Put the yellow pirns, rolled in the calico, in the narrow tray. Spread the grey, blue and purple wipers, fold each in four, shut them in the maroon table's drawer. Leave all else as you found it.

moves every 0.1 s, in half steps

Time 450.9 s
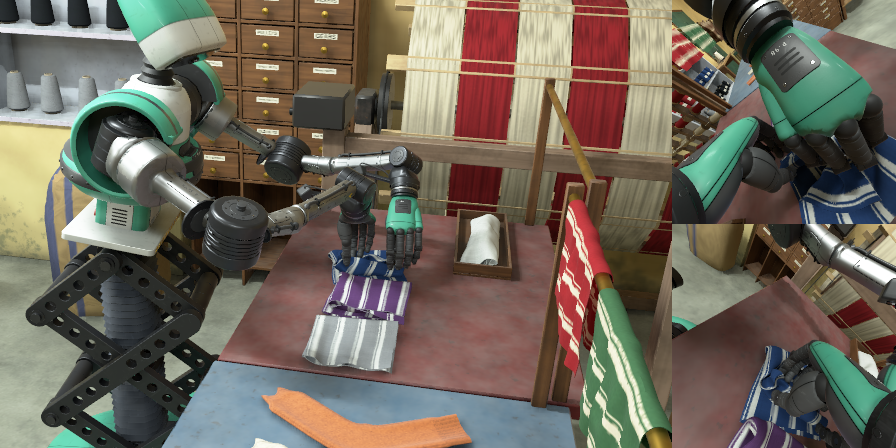C523 R512671606500600496507504600021t515529625i521565626m504564625r488565622l472566609e464619516 L537669600500600492508508599020t515471625i521436625m504436625r488436622l472433609e476639674

R500498496496498500500t500494500i500506500m500507500r500507500l500507500 L500500496494496501500t500507500i500494500m500493500r500493500l500493500
R499500494496498500500t500499500i500501500m500501500r500501500l500502500 L500500496494498501500t500502500i500499500m500499500r500498500l500498500
R500498496496498500500t500494500i500507500m500506500r500506500l500507500 L500500496493498499500t500507500i500493500m500494500r500493500l500493500
R499498494496496502500t500494500i500506500m500505500r500505500l500506500 L499498494493498499500t500506500i500494500m500495500r500494500l500494500
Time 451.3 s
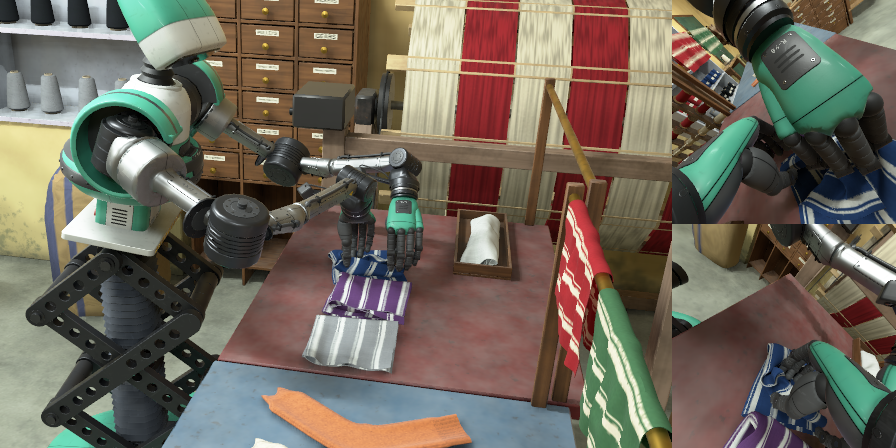C523 R512671604500600492506508600029t515525625i521569625m504569625r488570622l473572609e464619516 L537670599499599488505512599029t515475624i521431626m504431625r488430622l472428610e475641675

R501498493498498501500 L499500494
R500500491r500503500 L499500494m500497500
R500500487m500501500 L500500491
R498500483 L500500487
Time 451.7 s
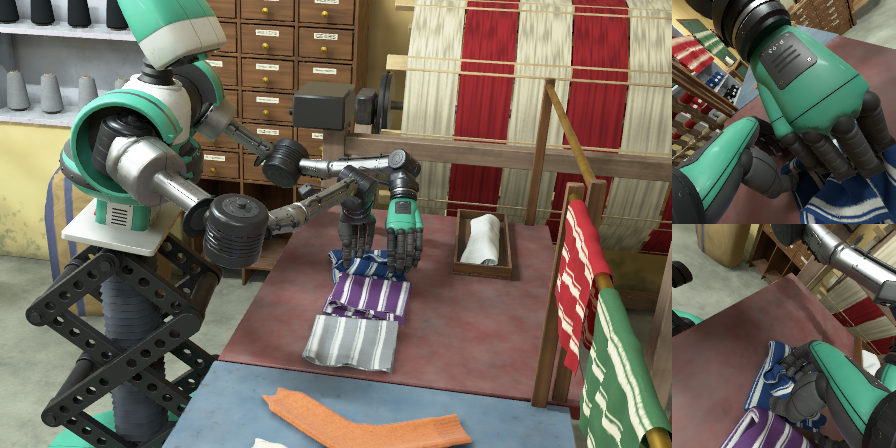C523 R512671602500600492505508600039t515520625i521574625m504574625r488575622l472577609e463619515 L537670598499599486505514599040t515481624i521426626m504426625r488425622l472423610e474641674

R498500479e493490488 L500502484
R499500478 L500502482
R500500475 L500500482
R499500478 L500500482
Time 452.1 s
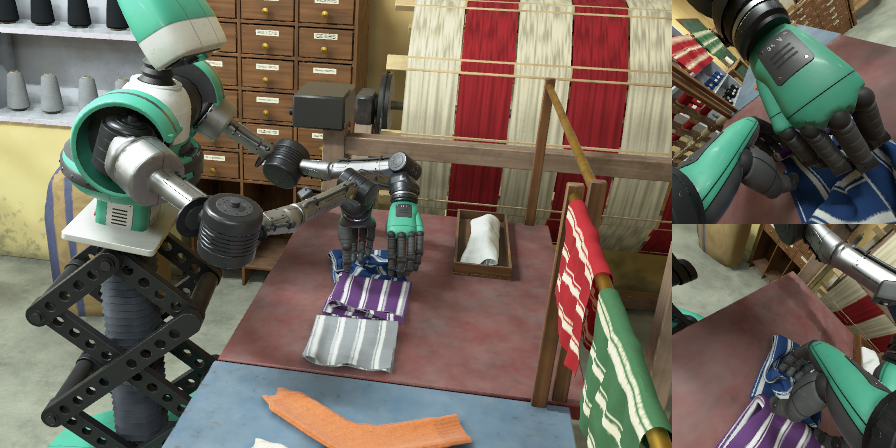C523 R511671598500600492505508600040t515519625i521574625m504574625r488575622l472577609e461617513 L537670594499599486505514599040t515481624i521426626m504426625r488425622l472423610e475641672

R498500479 L500500484
R498500479 L500500482
R498500476 L500500482
R498500476 L500498482
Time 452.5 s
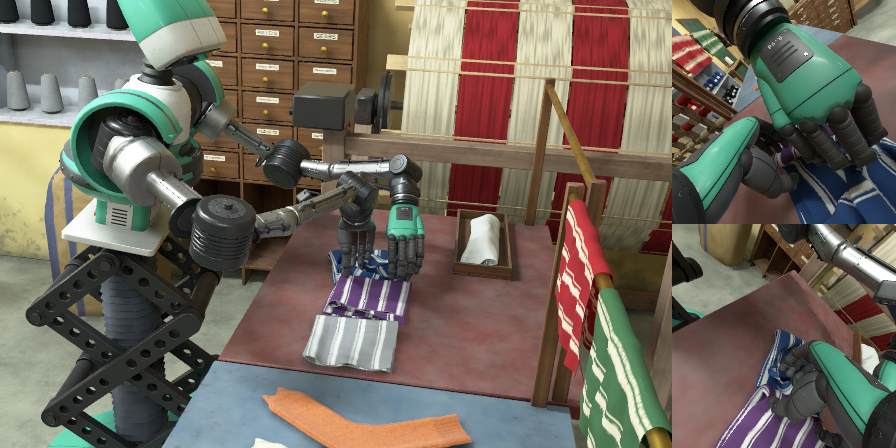C523 R511671593500600492505508600040t515519625i521574625m504574625r488575622l472577609e459617510 L537670591499599486505514599040t515481624i521426626m504426625r488425622l472423610e475640669

R499490480 L500490484
R498480483 L500480487
R499472485 L500472491
R498470488 L501468493e510484502
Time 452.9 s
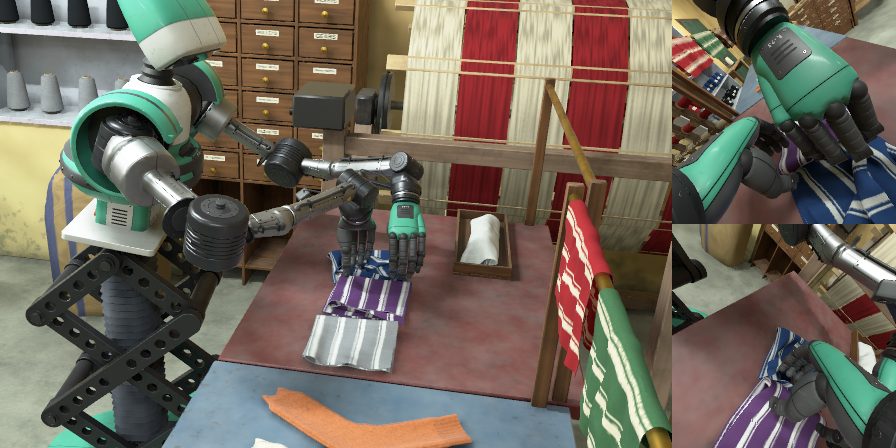C523 R511668590500600492505508600040t515519625i521574625m504574625r488575622l472577609e457616508 L537667588499599486505514599040t515481624i521426626m504426625r488425622l472423610e476638667

R499470489 L501470493
R500470491 L499474494
R499478494 L499478494
R498484496 L500484496
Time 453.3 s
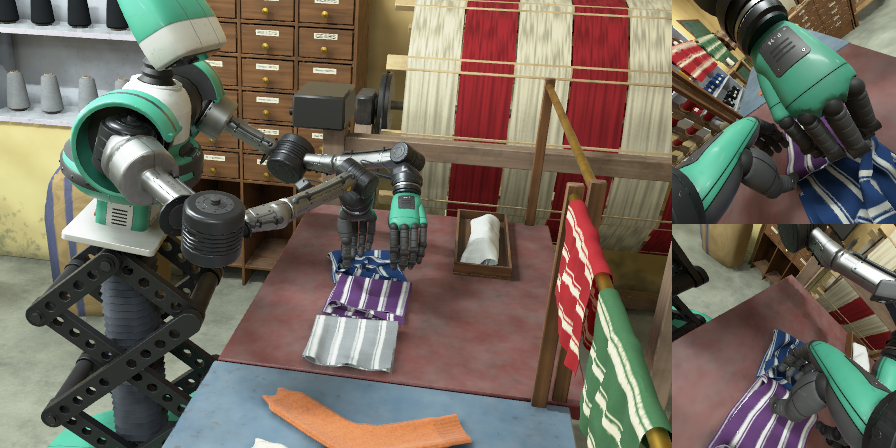C523 R511663588500600492505508600040t515519625i521574625m504574625r488575622l472577609e456614506 L537662587499599486505514599040t515481624i521426626m504426625r488425622l472423610e478636667

hold
hold
R500500500
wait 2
B499499500
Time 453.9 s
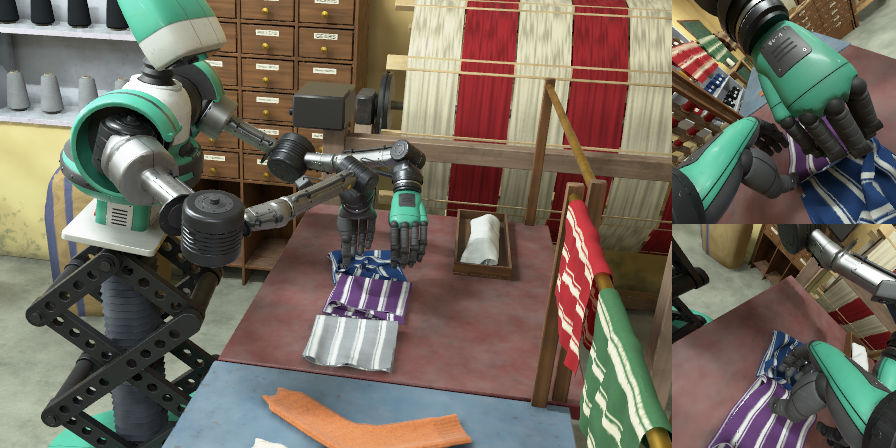C523 R511662587500600492505508600040t515519625i521574625m504574625r488575622l472577609e456614506 L537661586499599486505514599040t515481624i521426626m504426625r488425622l472423610e478635667

B496495498
B491488496
B486482495
B482476493
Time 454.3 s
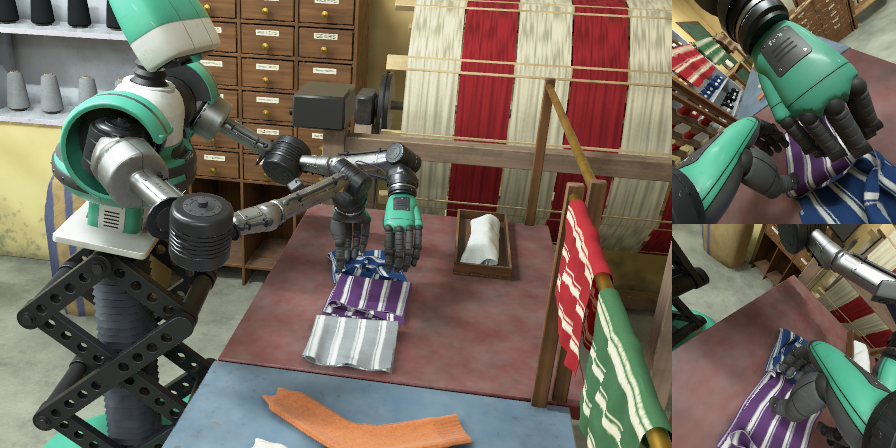C523 R506662581499600491506509599040t515519625i521574625m504574625r488575622l472577609e452614502 L533661580499599486506514599040t515481624i521426626m504426625r488425622l472423610e475635662

B478471491
B474466490
B471463489
B469459487
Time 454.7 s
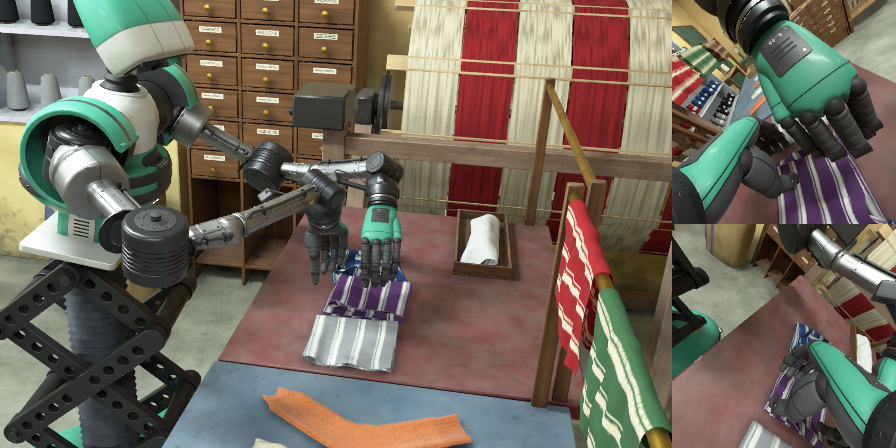C523 R494662565499600492509509599040t515519625i521574625m504574625r488575622l472577609e438614488 L520661563499599486509514599040t515481624i521426626m504426625r488425622l472423610e466635647

B467457486
B465455486
B464455486
B465455486
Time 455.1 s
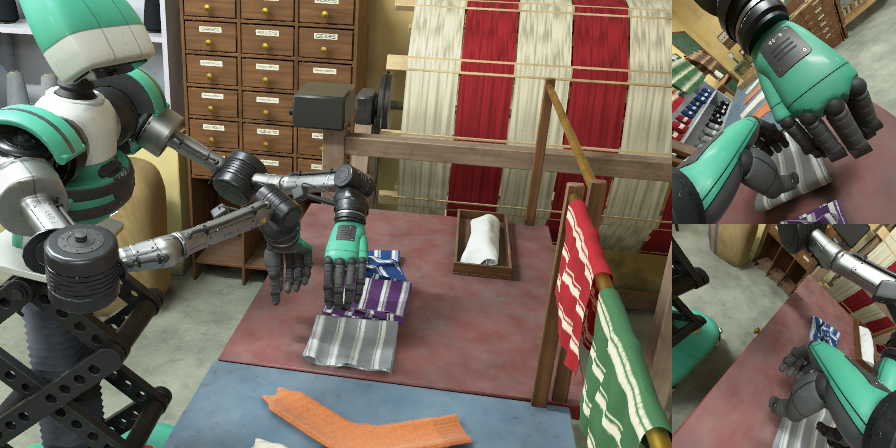C523 R476662543499600492513508599040t515519625i521574625m504574625r488575622l472577609e418614469 L503661540498599486513514598040t515481624i521426626m504426625r488425622l472423610e452635627

B467457487
B469459488
B471462488
B473466489
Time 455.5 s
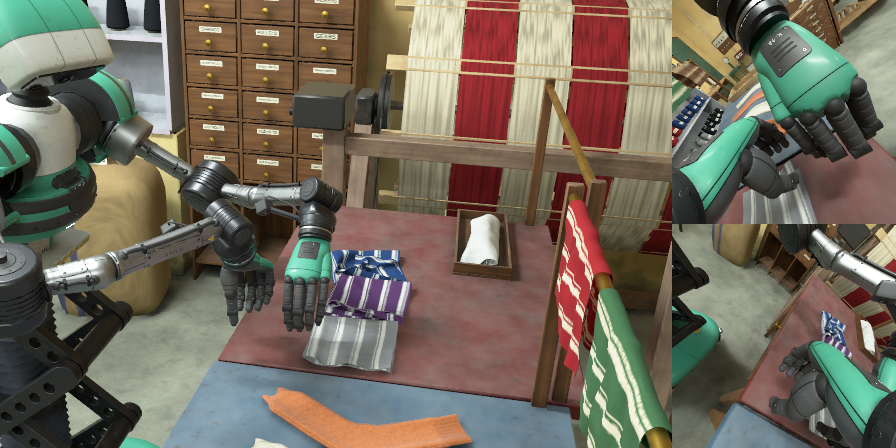C523 R460662525499600492516508598040t515519625i521574625m504574625r488575622l472577609e399614453 L487661521498599486516514598040t515481624i521426626m504426625r488425622l472423610e439635610

B477470491
B482476493
B487482494
B491488496
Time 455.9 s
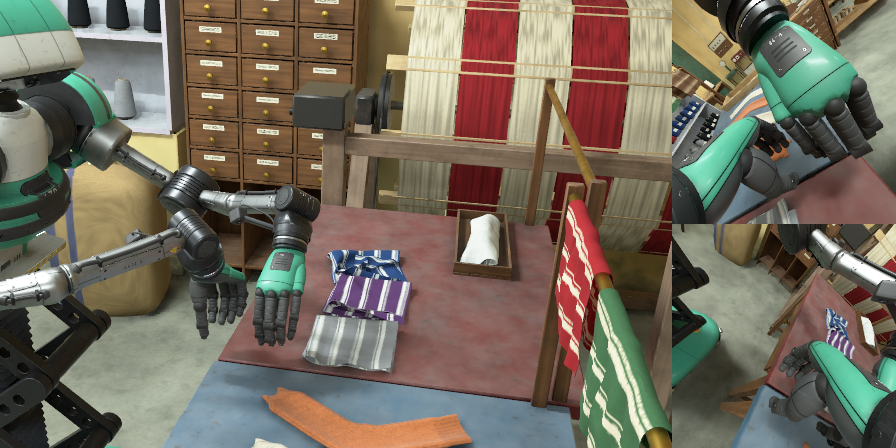C523 R451662515499600492518508598040t515519625i521574625m504574625r488575622l472577609e387613443 L477661510498599487518514597040t515481624i521426626m504426625r488425622l472423610e430635599

hold
hold
hold
hold
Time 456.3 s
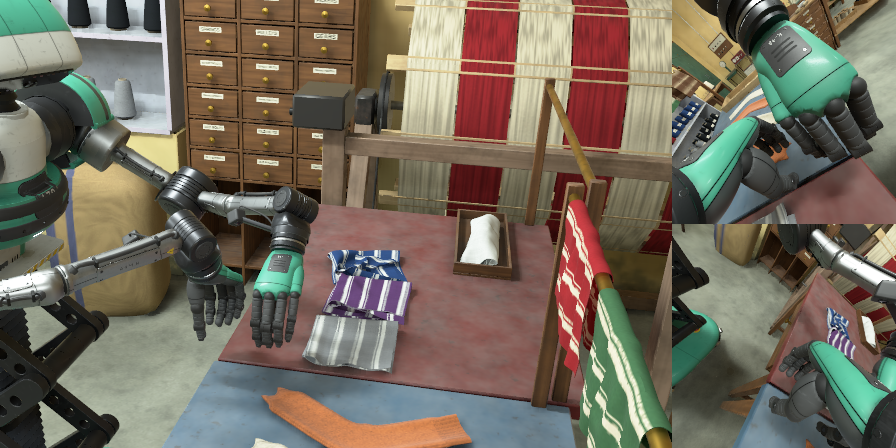C523 R451662515498600492518508598040t515519625i521574625m504574625r488575622l472577609e385614441 L477661510497599486518514597040t515481624i521426626m504426625r488425622l472423610e429635597

hold
hold
L500498509500498500500t500503500i500497500m500497500r500497500l500497500
L501496522497494499500
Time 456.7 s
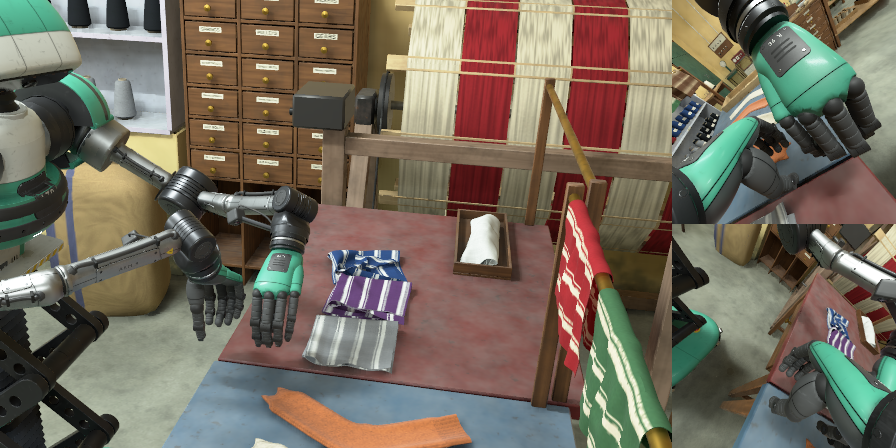C523 R451662514498600492518508598040t515519625i521574625m504574625r488575622l472577609e385613441 L477661511498599486518514597043t515482624i521424626m504424625r488424622l472421610e429635598

L503492544496490500500
L504488563492484502500
L503486587489478501500
L499486600487474500500
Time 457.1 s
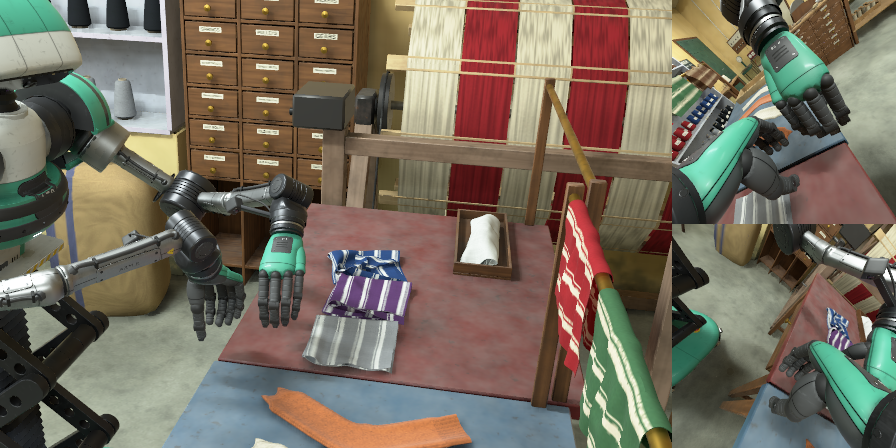C523 R451662514498600492518508598040t515519625i521574625m504574625r488575622l472577609e385614441 L478658525500598480505520598046t515483624i521423626m504423625r488422622l472420610e426642610

L488488601486470499500
L476492595484468500500
L463498583483468498500
L455502576485470497500
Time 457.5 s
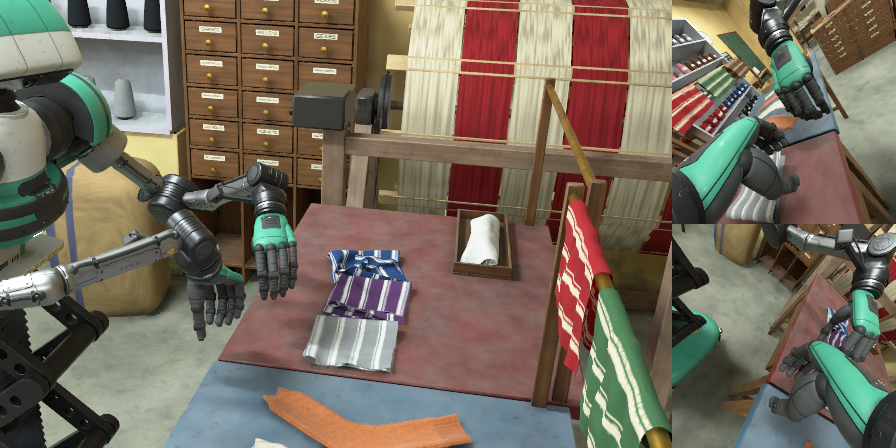C523 R451662514498600492518508598040t515519625i521574625m504574625r488575622l472577609e385614441 L473657543507595469484532593046t515483624i521423626m504423625r488422622l472420610e414651631

L449506570484470495500
L448506569484470495500
L447508567484470495500
L447508567484470495500
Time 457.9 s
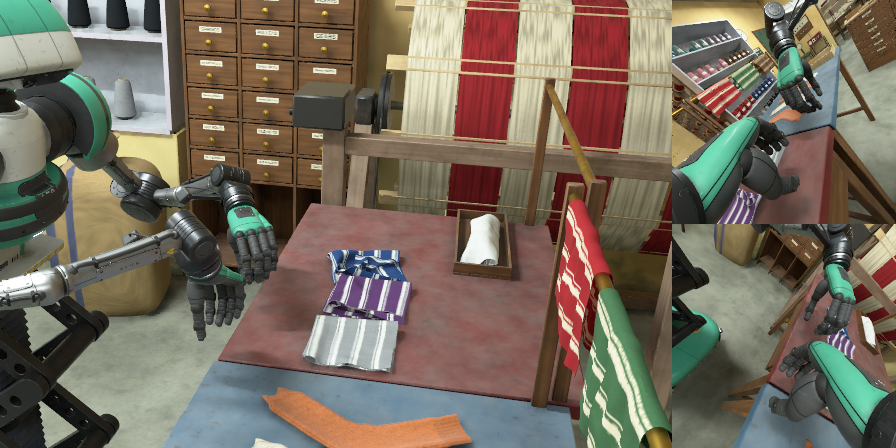C523 R451662514498600492518508598040t515519625i521574625m504574625r488575622l472577609e385614441 L463658557519590461466543584046t515483624i521423626m504423625r488422622l472420610e394656648

L450512563483470493500
L453518561484470491500e366502538
L459526558482472487500e359500521
L464530556483472484500
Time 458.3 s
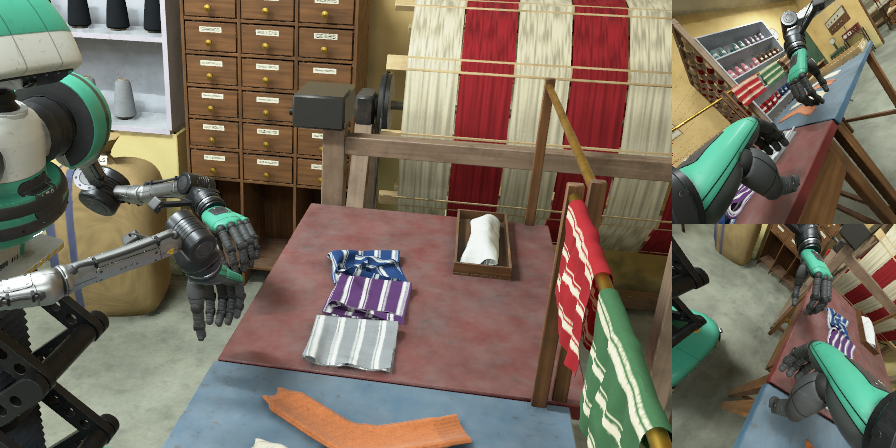C523 R451662514498600492518508598040t515519625i521574625m504574625r488575622l472577609e385614441 L454661569534583455455556569046t515483624i521423626m504423625r488422622l472420610e367656657

L467536554484474483500
L472538549486474482500
L479536541489478483500
L486530530491484487500
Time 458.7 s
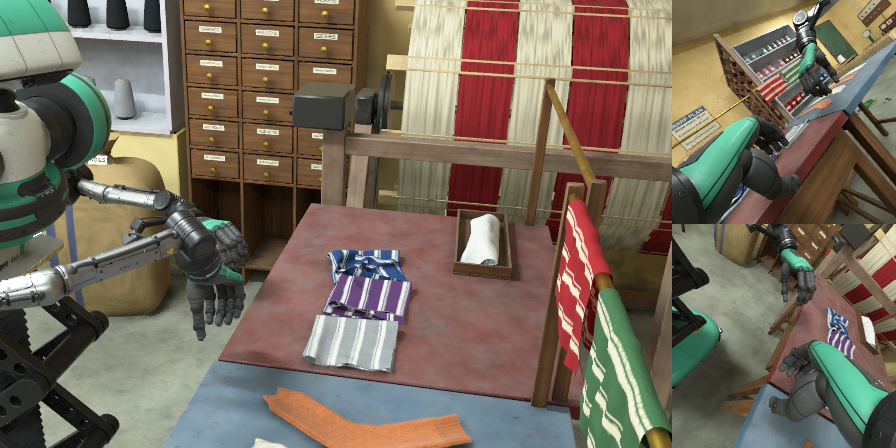C523 R451662514498600492518508598040t515519625i521574625m504574625r488575622l472577609e385614441 L450667578551573455452568556046t515484624i521423626m504423625r488422622l472420610e345651658

L490528524494488489500e498444551
L490530524494486489500e548408590
L486536533492482486500e573392595
L483546541490478481500e559424559
